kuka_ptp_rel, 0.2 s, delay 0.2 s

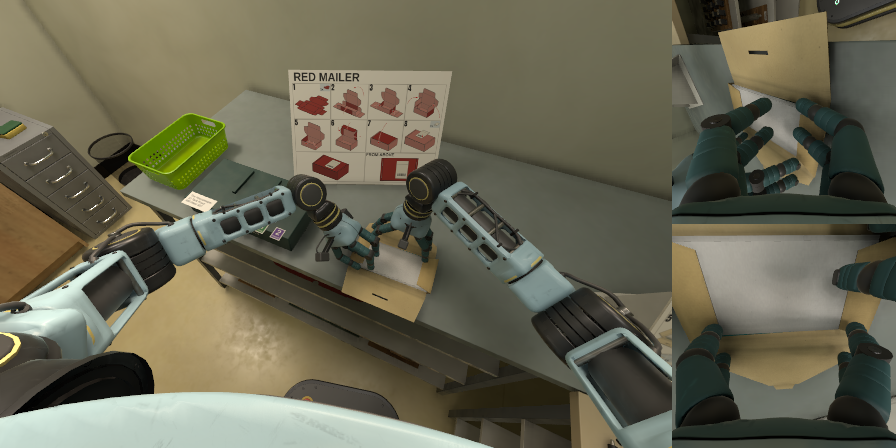R joints 45 18 -54 82 48 -95 -30, 501 -80 822, 1 7 -100, 23 97 7, 112, tips 18 -71 128, 19 71 128, -19 71 128, -19 -72 128. L joints 44 31 -63 90 86 -67 -61, 433 -1 832, -15 -62 -77, 18 75 -64, 24, tips 19 20 131, 19 -20 131, -19 -20 131, -19 19 131. Torso joints 706. Base. Head 10 54. Camera 124 13 1396, 57 10 -81, 18 -98 0

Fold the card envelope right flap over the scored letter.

R: PTP_REL {A1 0.30, A2 -0.56, A3 -0.51, A4 -0.78, A5 -0.45, A6 -0.18, A7 0.11}
L: GRIP(24.0)
L: SET_ring({ring_x 0.0, ring_y 1.2, ring_z 0.2})
